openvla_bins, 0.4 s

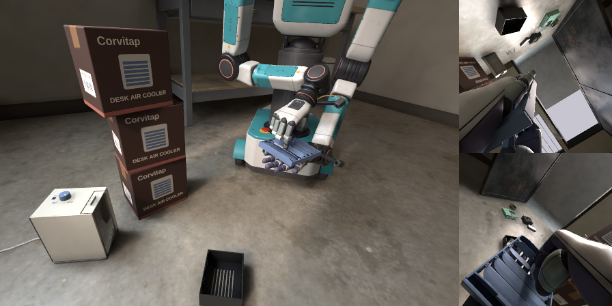R 160 -19 627, -21 91 36, -67 13 -73, 0, tips 21 45 80, 18 47 117, 6 37 87, -9 31 78, -19 33 71. L 182 -32 578, -27 -57 -78, 77 -61 17, 27, tips 55 -104 75, 27 -140 93, 4 -151 96, -18 -143 92, -39 -120 82. Camera 575, 5 -87 -49

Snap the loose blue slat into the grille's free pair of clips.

129 127 128 128 128 128 0 128 128 128 129 126 127 128 128 128 128 128 128 128 128 128 128 128 128 128 128 128 72 127 128 128 128 128 128 128 128 128 128 128 128 128 128 128
